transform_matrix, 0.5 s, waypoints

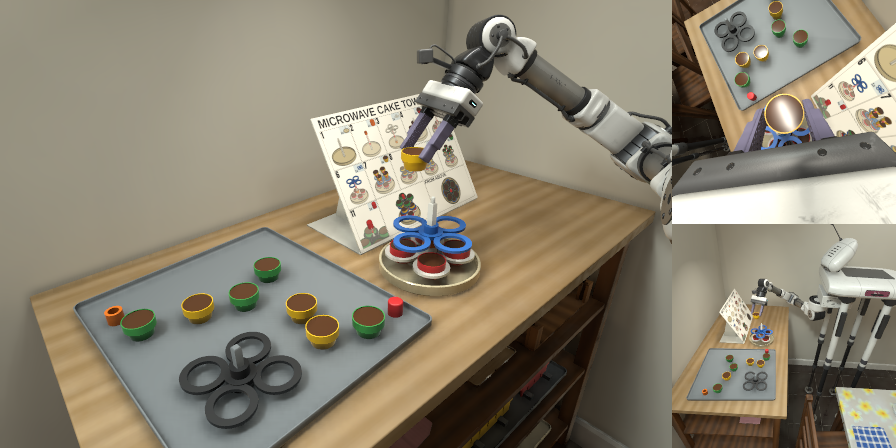R 669 23 239, 17 60 -78, 96 -27 1, 51. Base. Camera 179 615 482, 69 -56 -46, -65 -76 -4
matrix: 0.206 0.963 0.174 0.669 0.757 -0.270 0.595 0.023 0.620 0.009 -0.784 0.239; gripper: 0.051
base: 0.000 0.000 0.000

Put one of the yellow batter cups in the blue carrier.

matrix: 0.161 0.979 0.126 0.634 0.768 -0.204 0.607 -0.042 0.620 -0.001 -0.784 0.156; gripper: 0.047
